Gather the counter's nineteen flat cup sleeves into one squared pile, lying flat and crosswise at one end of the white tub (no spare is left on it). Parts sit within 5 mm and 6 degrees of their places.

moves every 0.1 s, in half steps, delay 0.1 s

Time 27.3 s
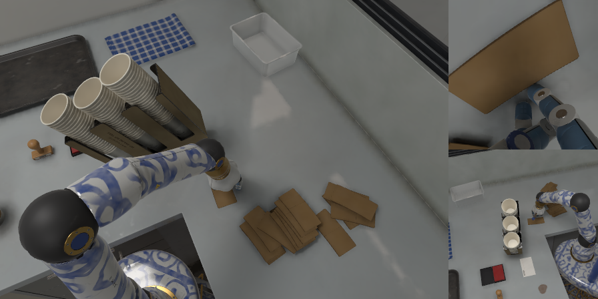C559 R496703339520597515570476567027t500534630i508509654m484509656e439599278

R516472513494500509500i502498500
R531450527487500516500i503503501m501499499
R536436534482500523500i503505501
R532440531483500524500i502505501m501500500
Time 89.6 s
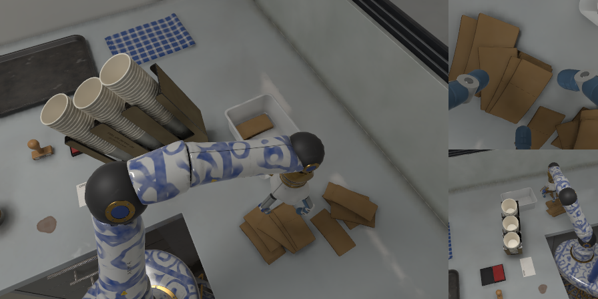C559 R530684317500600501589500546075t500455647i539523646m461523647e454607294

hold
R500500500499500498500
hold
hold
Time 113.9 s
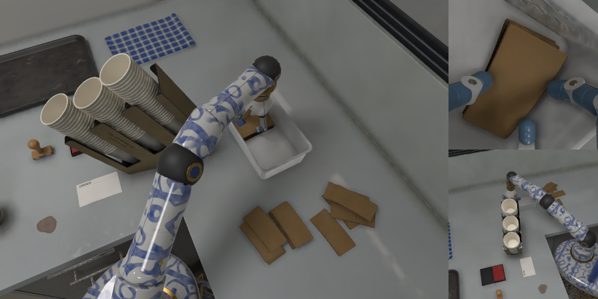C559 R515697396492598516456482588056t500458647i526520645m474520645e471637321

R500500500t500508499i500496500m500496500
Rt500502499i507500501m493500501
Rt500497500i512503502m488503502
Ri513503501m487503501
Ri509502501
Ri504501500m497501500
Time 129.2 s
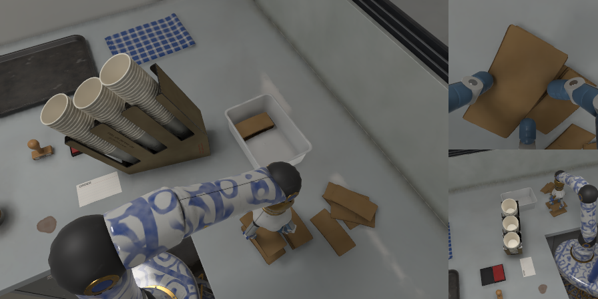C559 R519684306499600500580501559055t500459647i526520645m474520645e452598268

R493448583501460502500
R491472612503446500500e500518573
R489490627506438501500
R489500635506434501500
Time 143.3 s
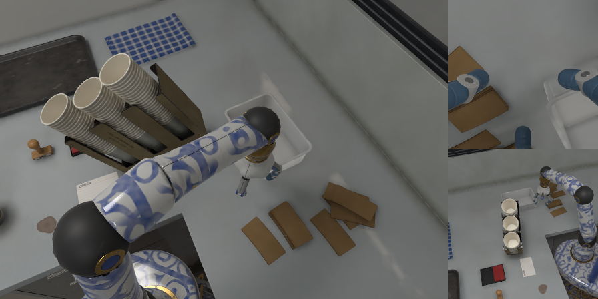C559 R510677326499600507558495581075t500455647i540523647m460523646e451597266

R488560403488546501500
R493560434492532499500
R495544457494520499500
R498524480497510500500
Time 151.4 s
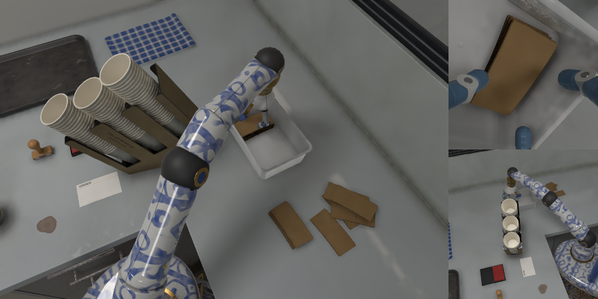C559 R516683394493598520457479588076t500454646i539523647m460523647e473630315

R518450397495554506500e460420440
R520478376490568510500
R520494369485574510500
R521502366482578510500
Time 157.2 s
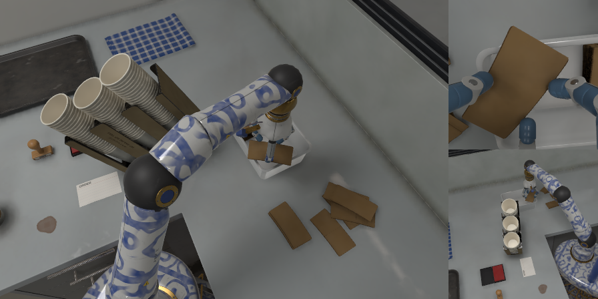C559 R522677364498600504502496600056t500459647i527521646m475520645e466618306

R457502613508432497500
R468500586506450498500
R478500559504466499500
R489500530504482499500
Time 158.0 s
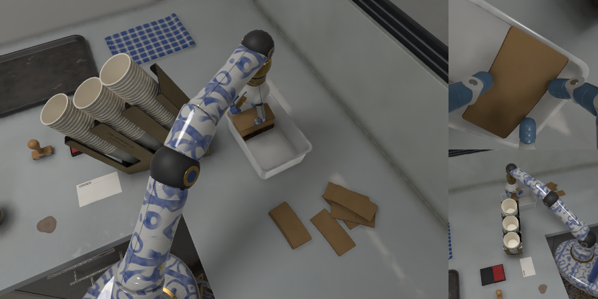C559 R512677388498600508455492589056t500459647i527521646m475520645e470629316

hold
hold
R501498502
hold
hold
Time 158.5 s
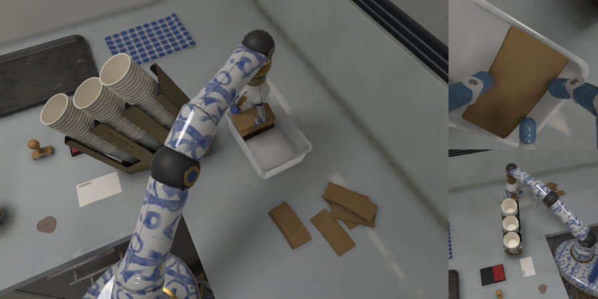C559 R512677388498600508455492589056t500459647i527521646m475520645e471630316

hold
R511516519508500504500
R522536538515500507500
R519562538513500505500
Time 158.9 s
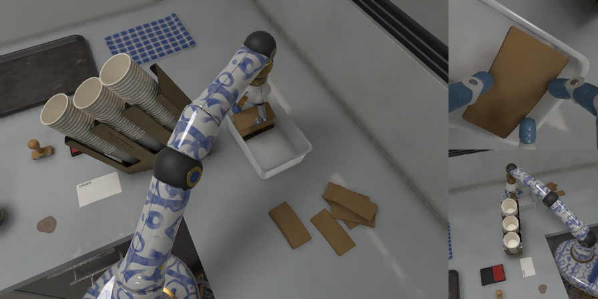C559 R514680392495599512456487589056t500459647i527521646m475520645e474633317

R506576525
R496562512503500500500
R499542508
R500520503
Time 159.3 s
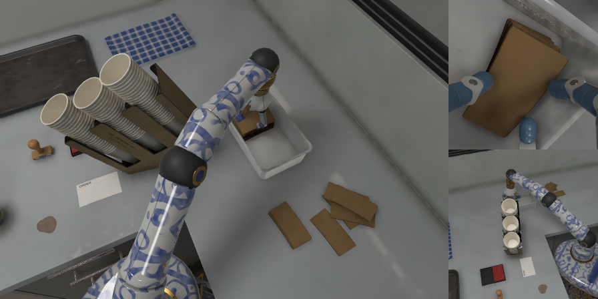C559 R515693396494599515456484588055t500459647i527521646m476520645e473635319

hold
hold
hold
Ri494493497m504494498
Rt500509498i498495498m500496499
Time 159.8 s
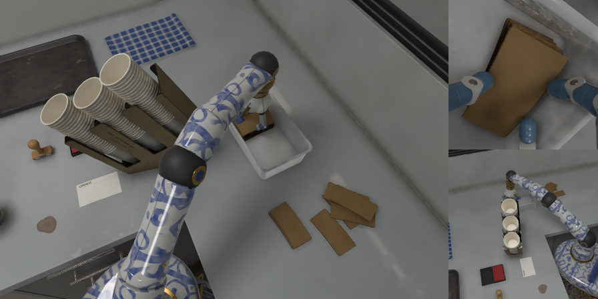C559 R515694396494599516456484588055t500459647i527521646m476520645e473634319

Rt500501499i506500500m492501501
Rt500496500i511503501m487504502
Rt500495500i513503502m486504502
Ri509502501m490502501
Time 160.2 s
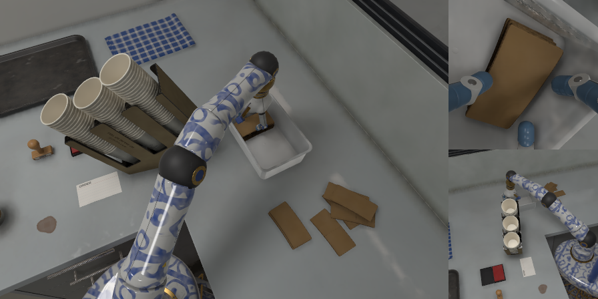C559 R515693396494599516456484588070t500456646i536523646m465523647e473634319

Ri504500500m495500500
Ri501500500m498499500
hold
hold
R502480499
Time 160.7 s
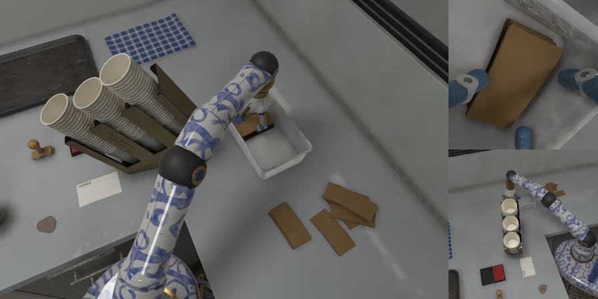C559 R515693396494599516456484588076t500454646i540523647m460523647e473634319

R505456497503500500500
R507424485506502498500
R508408470508510497500
R511424431501532502500e469430453
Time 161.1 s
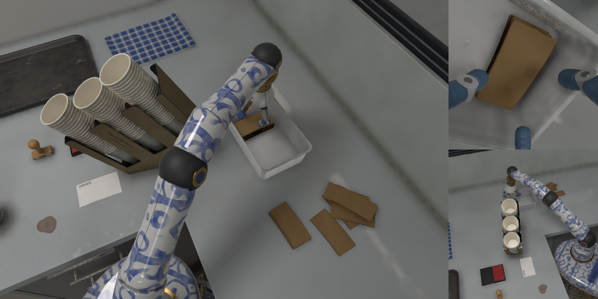C559 R516680393496598519458481589076t500454646i540523647m460523647e473629315

R517456395495554506500
R519482374490570510500
R521496366487576509500
R519502364485578510500
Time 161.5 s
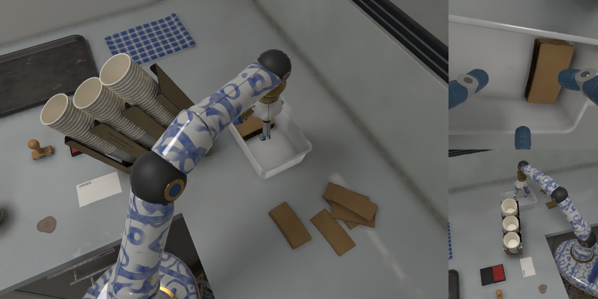C559 R520674369498599516502484599076t500454646i540523647m460523647e464613301

R519504364484578509500
R519504364486578508500
R521504366486578505500
R521504366485578503500
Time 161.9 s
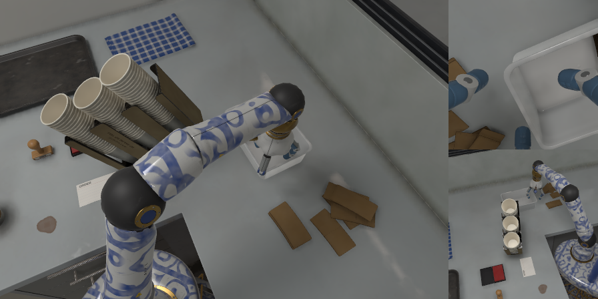C559 R524675341499600508556494583076t500454646i540523647m460523647e459605288

R520508371487574502500
R516534398488560501500
R511558429490542500500e496498498
R506564467493522500500e500506514
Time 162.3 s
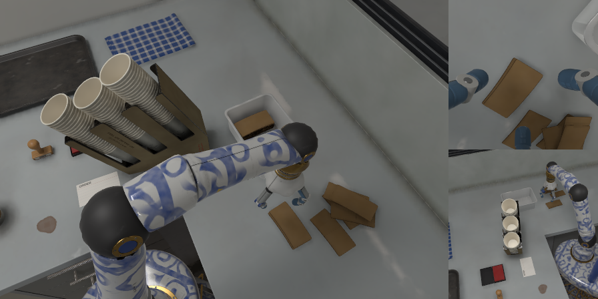C559 R528682319500600501585500552076t500454646i540523647m460523647e457602281

R502550489e502506516
R500528497
hold
hold
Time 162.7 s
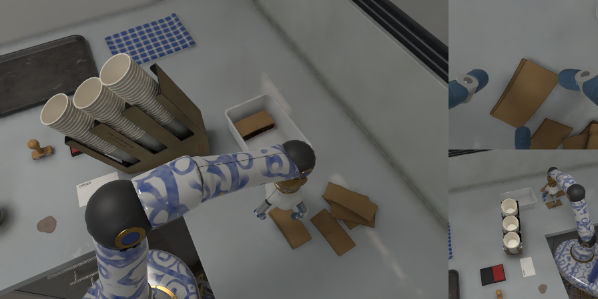C559 R528689318500600500587500549076t500454646i540523647m460523647e458603284

hold
R521518495t500497500i502501500m498502500
R541536488t500496500i504502500m497502500
R560552485i503502500m497502500
R563556482501502502500
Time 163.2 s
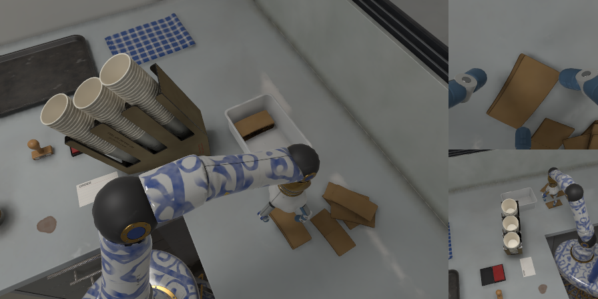C559 R533694316499600500587501550081t500451646i542524647m458524647e463606289

R544552486
R520542493
R503524498
hold
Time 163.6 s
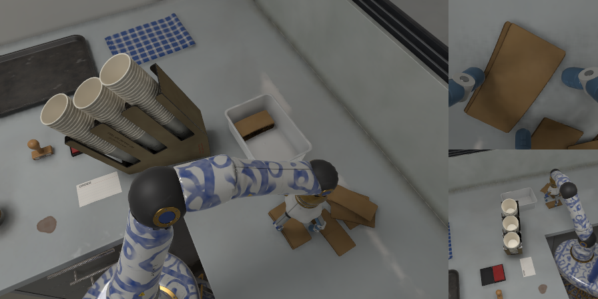C559 R541704314498600500587502549083t500450646i543525647m457525647e470610293

hold
hold
Rt500503500i498499500m502499500
Rt500508500i493496500m507496500
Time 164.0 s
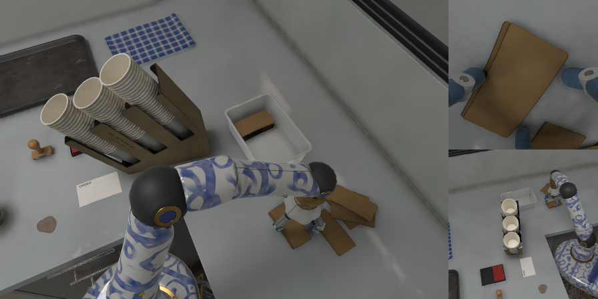C559 R541704314499600500587501549083t500450646i543525647m457525647e470610293

Rt500512500i490494500m510494500
Rt500512500i490494500m510494500
Rt500504499i495497499m505497499
Rt500507498i491494497m510494497
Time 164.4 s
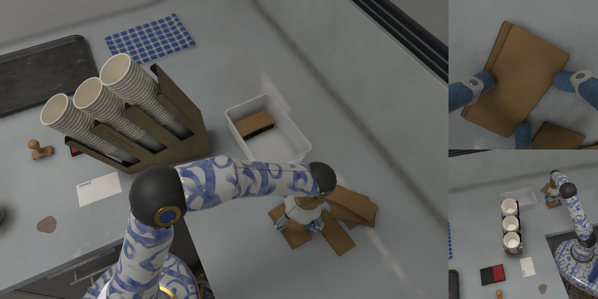C559 R541704314499600500587501549065t500460647i535521647m465521647e470610293

Rt500512497i486491496m514491496
hold
hold
hold
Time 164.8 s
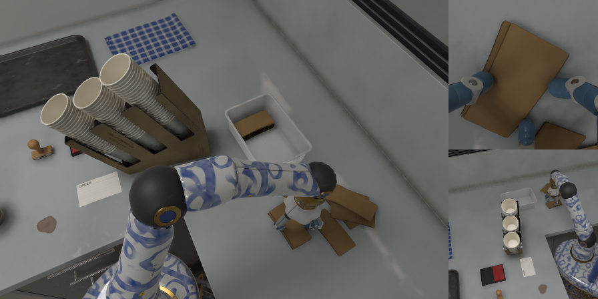C559 R541704314499600500587501549056t500459647i526520645m473520645e470610293

R500478500
R500454500
R500432500
R500424503498498501500
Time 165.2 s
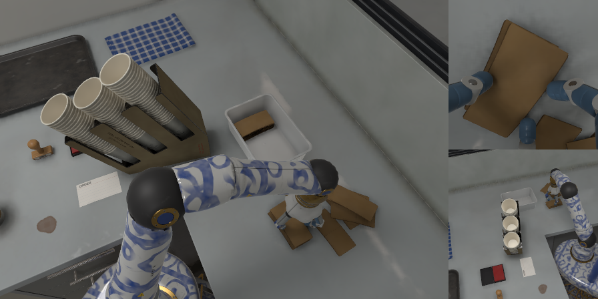C559 R541698314499600500587501549055t500458647i525520645m475520645e468608291

R496416512498494501500
R491416529500484500500
R476434563503464500500
R463456597503442500500
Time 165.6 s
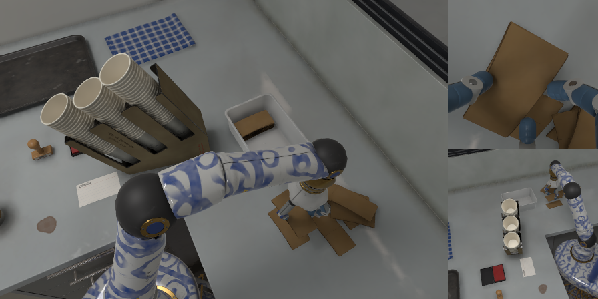C559 R540681318499600500583500556055t500458647i525520645m475520645e465606288

R454478623503428500500
R450494631506422501500e497522544
R449500633507422500500
R446502636507420500500
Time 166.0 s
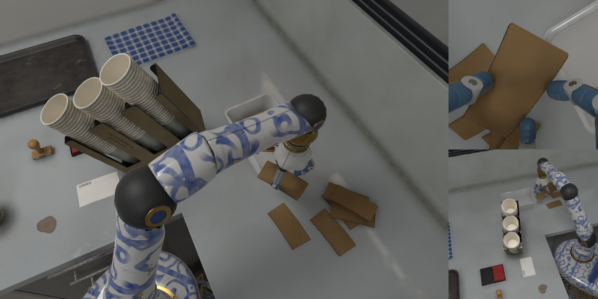C559 R530677343499600502544499590055t500458647i525520645m475520645e465610296

R446502636506420498500
R448502634508422497500
R450500628508426497500
R457500613508432497500
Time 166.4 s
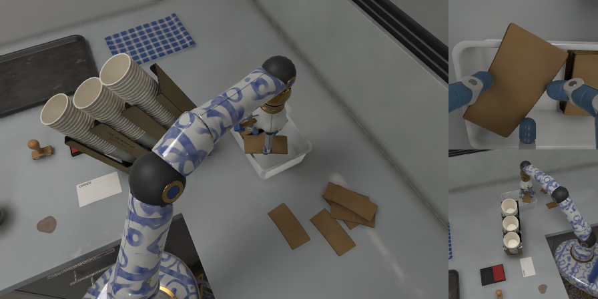C559 R519677371498600505489495599055t500458647i525520645m475520645e467620308

R467502589506448498500
R477502561504464499500
R489500530504482499500
R497500510
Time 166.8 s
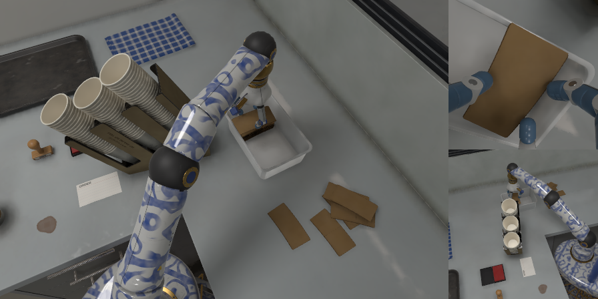C559 R512677387498600507456493589055t500458647i525520645m475520645e471629316

hold
hold
R515514521509500506500
R525532539517500510500
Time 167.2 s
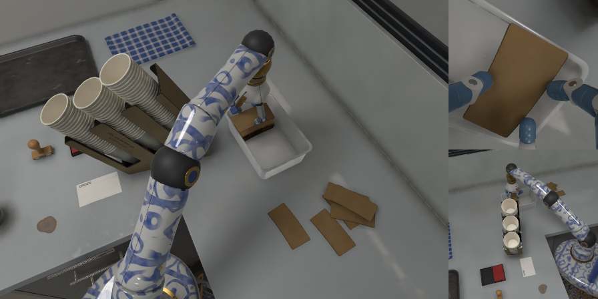C559 R512677388498600508455491589055t500458647i525520645m475520645e472630316

R522560538513500508500
R507572527508500504500
R499562516
R500540507
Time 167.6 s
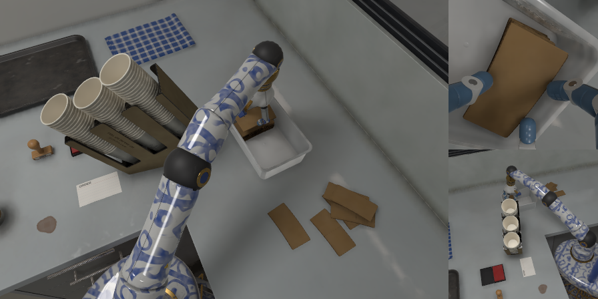C559 R515689396492598516456482588055t500458647i525520645m475520645e475635318

R500518503500500500500
hold
hold
hold
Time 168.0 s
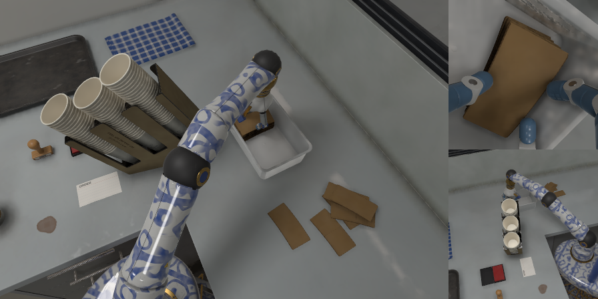C559 R515693396492598516456482588055t500458647i525520645m475520645e475636319

Rt500512497i497494498m503494498
Rt500505499i503498500m497498500
Rt500498499i511503501m489502501
Rt500496500i514504502m487504502
Rt500495500i513503501m487503501
Ri507501500m493501500
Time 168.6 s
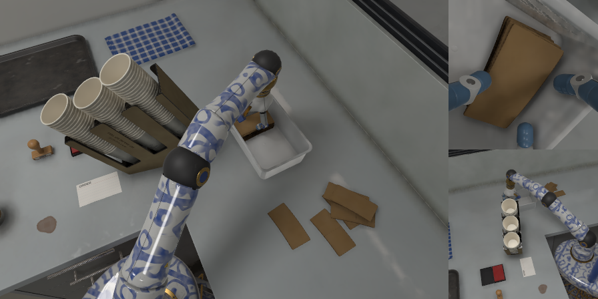C559 R515693396492598516456482588073t500455646i537523647m463523647e475635318

Rt500499500i502500500m497500500
hold
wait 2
R503480498
R505456494502500499500
